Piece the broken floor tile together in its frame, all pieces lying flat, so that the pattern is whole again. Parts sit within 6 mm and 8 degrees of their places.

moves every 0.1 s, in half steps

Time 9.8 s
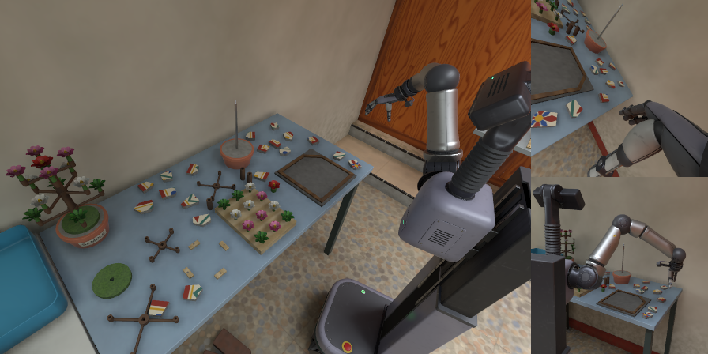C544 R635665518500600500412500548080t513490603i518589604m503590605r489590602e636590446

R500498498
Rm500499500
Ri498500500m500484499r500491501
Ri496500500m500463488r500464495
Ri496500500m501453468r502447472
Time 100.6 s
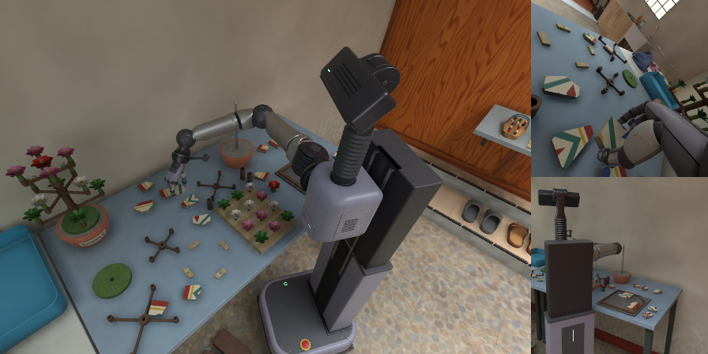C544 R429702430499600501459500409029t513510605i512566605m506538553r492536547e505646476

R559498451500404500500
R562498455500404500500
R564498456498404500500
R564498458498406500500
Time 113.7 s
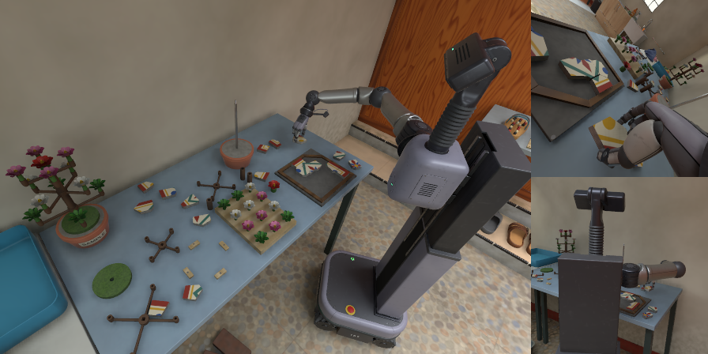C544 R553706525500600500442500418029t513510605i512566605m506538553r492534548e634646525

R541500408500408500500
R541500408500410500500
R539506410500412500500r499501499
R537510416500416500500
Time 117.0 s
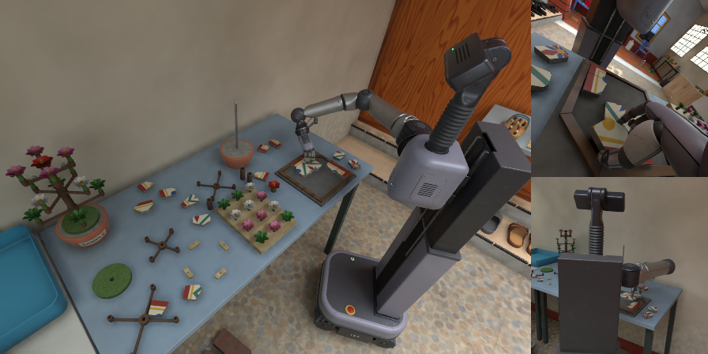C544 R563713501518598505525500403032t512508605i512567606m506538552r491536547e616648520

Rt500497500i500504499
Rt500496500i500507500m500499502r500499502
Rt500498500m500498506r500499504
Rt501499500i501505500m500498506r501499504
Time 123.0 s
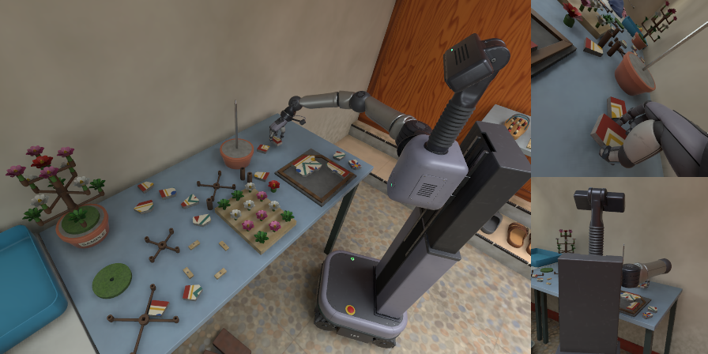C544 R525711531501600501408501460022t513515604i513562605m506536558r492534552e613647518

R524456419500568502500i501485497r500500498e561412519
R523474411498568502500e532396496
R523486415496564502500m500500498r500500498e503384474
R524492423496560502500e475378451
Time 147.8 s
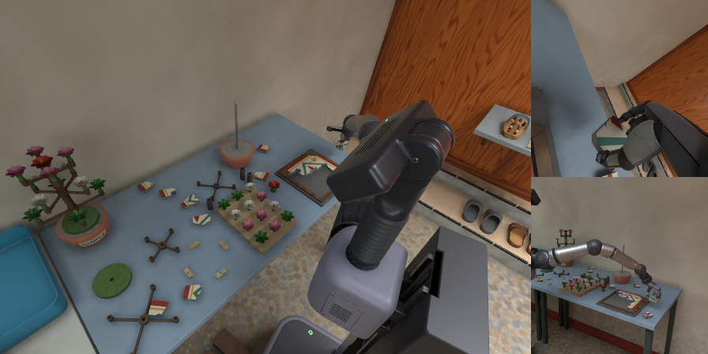C544 R602698513500600500534500594033t513508604i513570605m506536557r492534551e590626423

R502334494500466498500e516426463
R500332492500462498500m500500498r500500498e504434466
R495332490500462500500e498442468
R493332486500462500500e492450472
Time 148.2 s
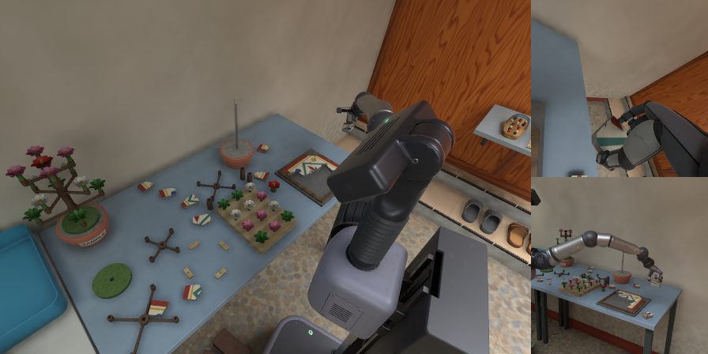C544 R603673512500600500515500599033t512507604i513570605m506536554r492534549e591614417

R487332483500462500500t501515499m500501498r500501499e485456477
R483334475500460500500e479462481
R472338465500460500500e471462480
R461346450500460500500r500501499e466454472
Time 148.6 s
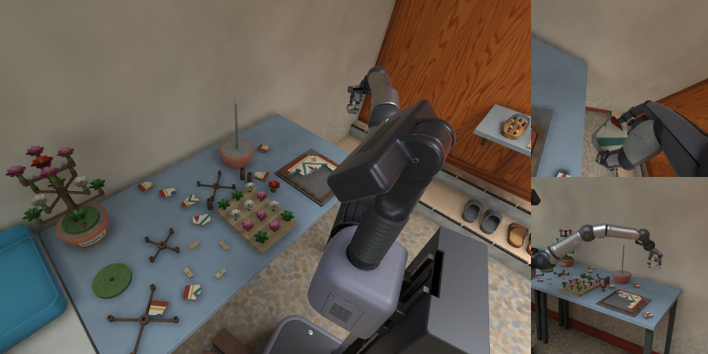C544 R600647509500600500494500600034t512507605i513570605m506537553r492535548e589607413

R442374427500460500500e455430448
R427414404500460500500e446410423
R420476392500460500500e441408409
R424536392500462500500e443426415
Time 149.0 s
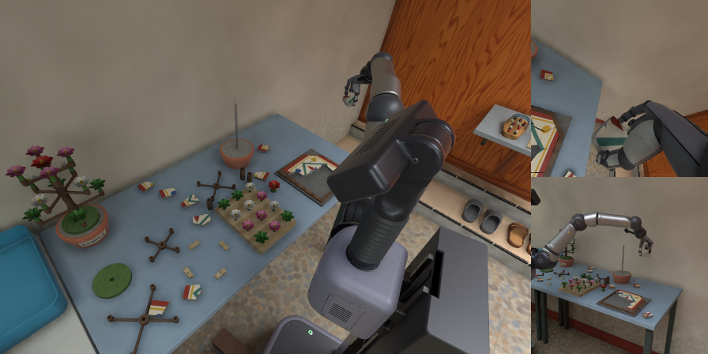C544 R589635495500600500473500596034t512507605i513570605m506537553r492536547e581594403

R439592411500462500500e451456445
R454628434500464500500e461484480
R470650456500462500500e471508516
R480658469500462500500e478528541
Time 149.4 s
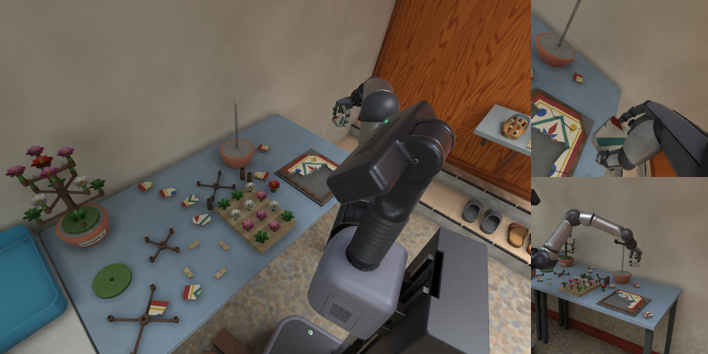C544 R582655485500600500454500589034t512507605i513570605m506537553r492536547e574589397

R487662479500462500500e483546561
R493662486500462500500e488562573
R496664492500462500500e510570576
R500662496500462500500e534576574
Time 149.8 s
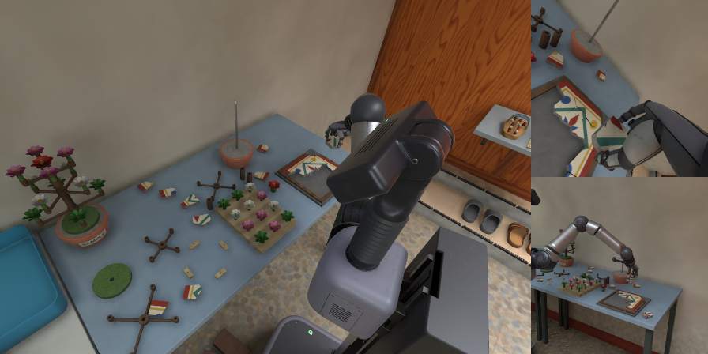C544 R580680483500600500437500577034t512507605i513570605m506537553r492536547e572597407

R500658496500464500500e552582569
R502648496502466500500e555584561
R500626496502476500500
R498596498502484500500
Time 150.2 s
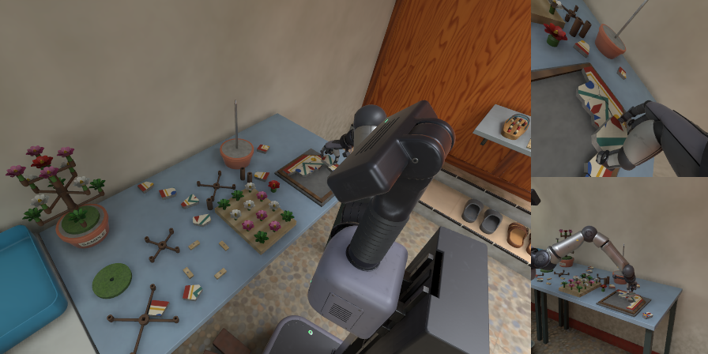C544 R581703483500600500424500565034t512507605i513570605m506537553r492536547e580610417

R498560498
R498530498
hold
R500502498
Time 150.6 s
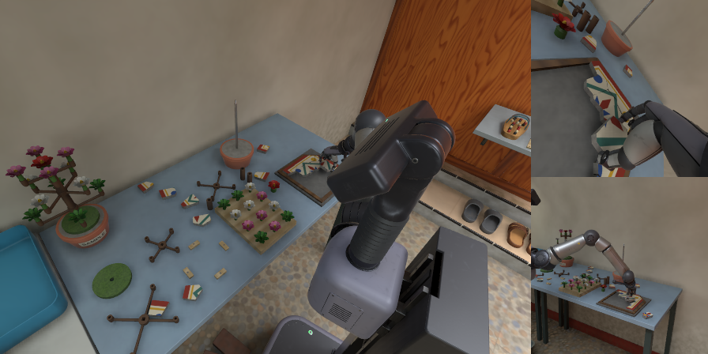C544 R580709483500600500423500564034t512507605i513570605m506537553r492536547e582615419

hold
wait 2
R498502494502500506500
R499504490507502512500e516504499
R499506490509502516500e522508501
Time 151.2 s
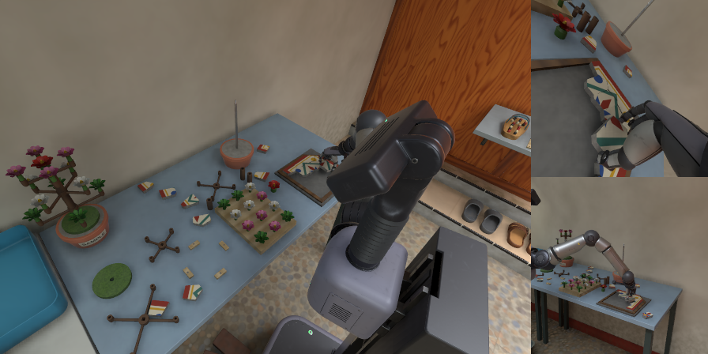C544 R580710483498600501423497564034t512507605i513570605m506537553r492536547e584615419

R503506490511500515500e520510501
R504508492509500514500e514512503
R504510494e506514506
R502510496e498514508
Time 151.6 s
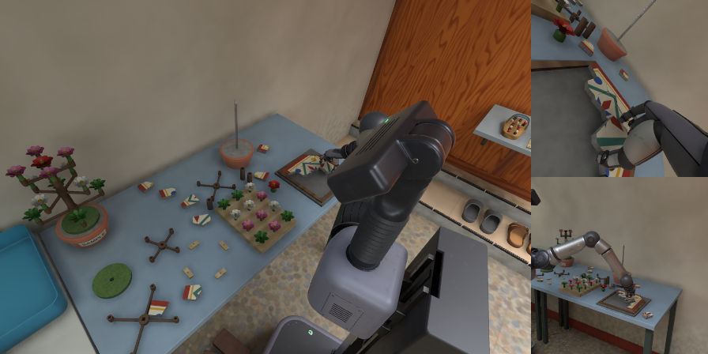C544 R581711482490599506424489564034t512507605i513570605m506537553r492536547e586616419

R502510498e494514508
R502508500e494514508
R500508502
R498506504
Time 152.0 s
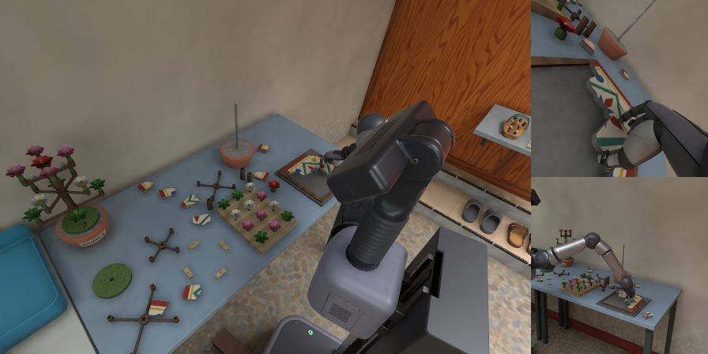C544 R581713482490599506424488564034t512507605i513570605m506537553r492536547e585618421

R496502504
hold
hold
hold
R498500498t501512499i500489499
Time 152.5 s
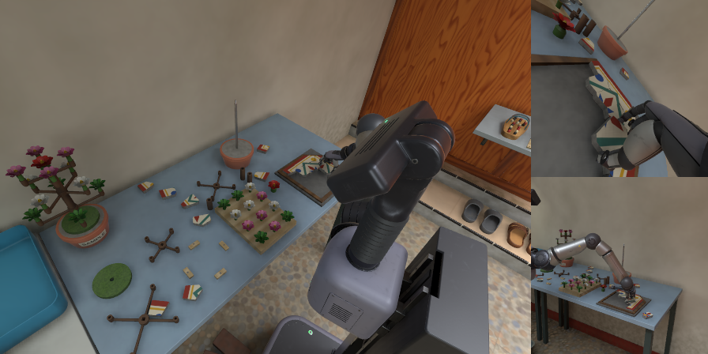C544 R581714483490599506424488564034t512507605i513570605m506537553r492536547e585619421

Rt500504500i500496500
Rt500499500i500501500
R500494498t500498500i501502500
R504474500t500497500i500503500
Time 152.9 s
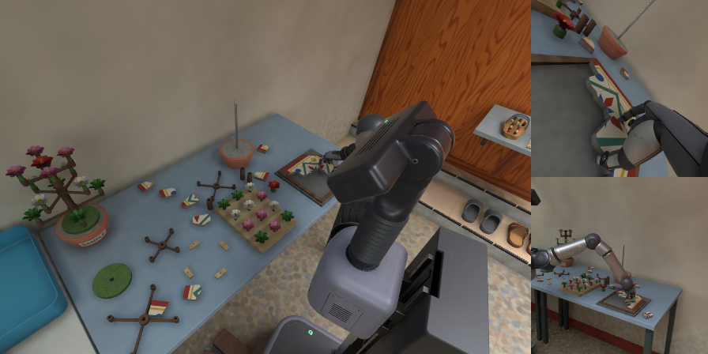C544 R581714483490599506424488564036t512505604i513572605m506537553r492536547e585619421

R516454505500504500500t500496500i500504500
R549448519498516498500t500495500i500506500m500499504r500499504
R586456533496530494500i500505500m500499506r500498505
R615472546494546492500m500499506r500498505
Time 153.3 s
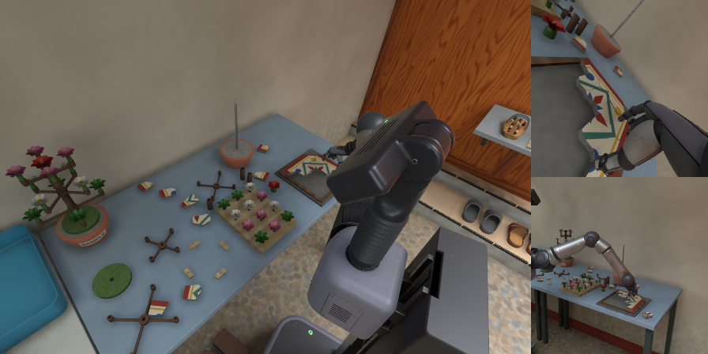C544 R587707485491599506428489569044t512501605i513578605m506536556r492534550e585616420

R629486553491556490500m500500505r500499504
R633494553491560490500m499500504r500500503
R627498551491558490500
R609502544494550492500
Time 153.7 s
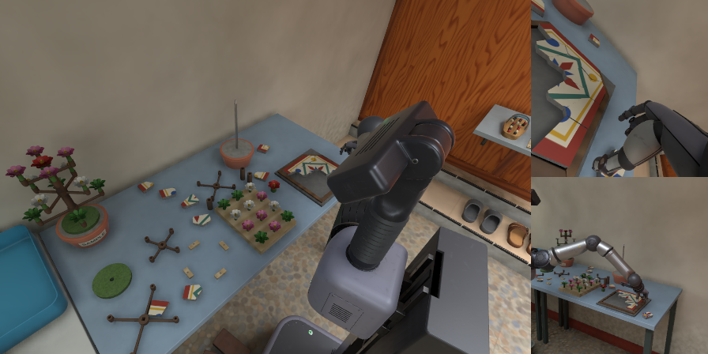C544 R607706493497600503452496587045t512500604i513579605m505536562r492534555e587622422

R584506533494538494500r500500501
R551504521
R527502509498512498500
hold
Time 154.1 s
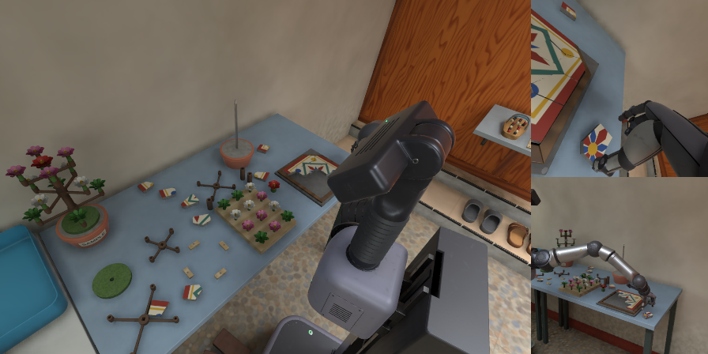C544 R618707497499600500466500594045t512500604i513579605m505536562r492534555e590628423

hold
hold
hold
R498516498
R498534498
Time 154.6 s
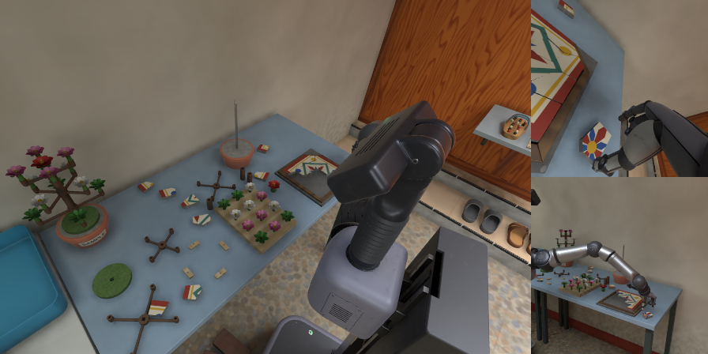C544 R619707498499600500467500595045t512500604i513579605m505536562r492534555e590629424

R498550498500502498500
R500554498
R500548498
R500536498
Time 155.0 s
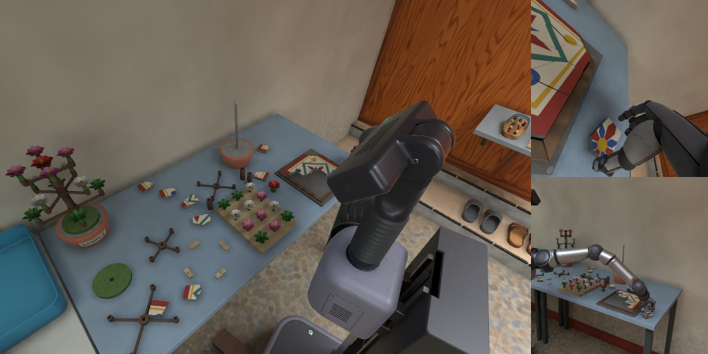C544 R619715497500600500468500595045t512500604i513579605m505536562r492534555e592633424

R498522498
hold
hold
hold
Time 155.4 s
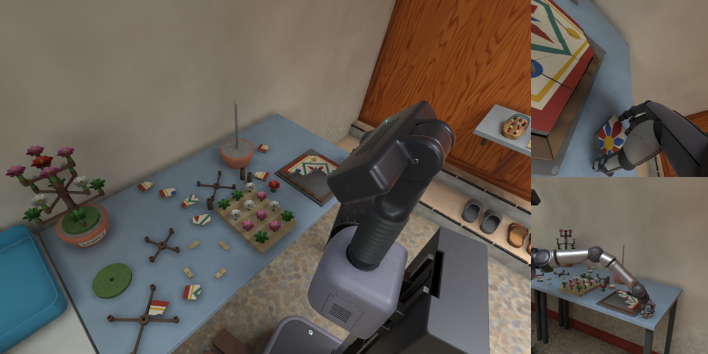C544 R619718497500600500468500595045t512500604i513579605m505536562r492534555e593635424

hold
Rt500508500i500492500
Rt500512500i500488500
Rt500511500i500489500
Rt501501500i500497500
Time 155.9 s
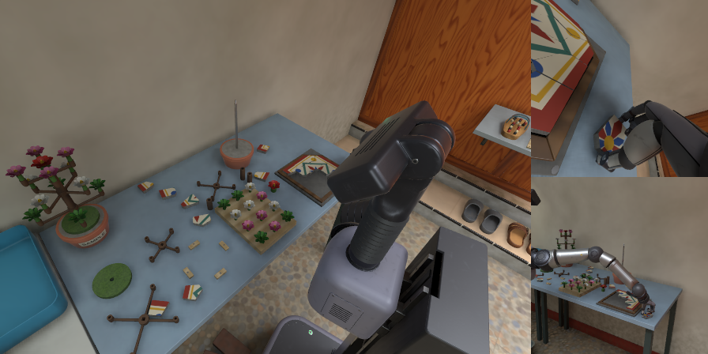C544 R619718497500600500468500595034t512507605i512571605m505536562r492534555e593635424

Rt501503500i501495500r500500499
R498494498t501509500i501490500m501500498r500500498
R498476498500502500500t500514499i501486499m501500497r500500497
R496456496500506500500
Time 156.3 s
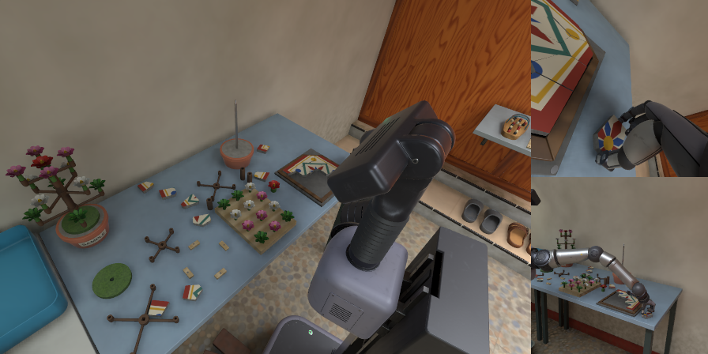C544 R619717498500600500469500595033t512507605i513570606m506536560r492534553e593634424

R484442493500526500500t500516499i501485498m500500497r500500498e456444498
R473440485500548500500m500500497r500500498e430428496
R459448480500572500500t501515499r500500498
R451460475500586500500m500500497r500500498
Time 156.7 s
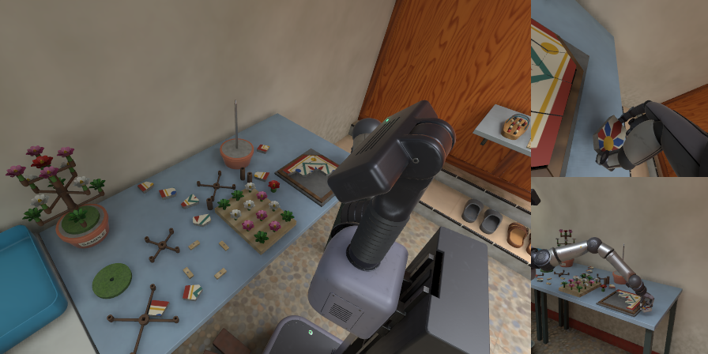C544 R615709496500600500494500600033t512507605i513569606m506536557r492534551e584624424

R444472471500592500500
R442482467500594500500i501486498m500500497r500500498
R440488467500594500500
R438492469500592500500
